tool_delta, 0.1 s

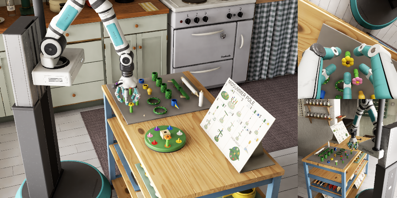R -122 1173 2017, 0 100 0, 13 0 99, 53, tips 0 -35 147, 33 -11 147, 21 28 147, -20 28 146, -33 -11 146. Base. Camera 2073, 0 50 86, 100 1 0

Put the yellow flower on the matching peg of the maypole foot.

R500499500500500500499t500501499i499500499m500500499r500500500l500500500 B500500500
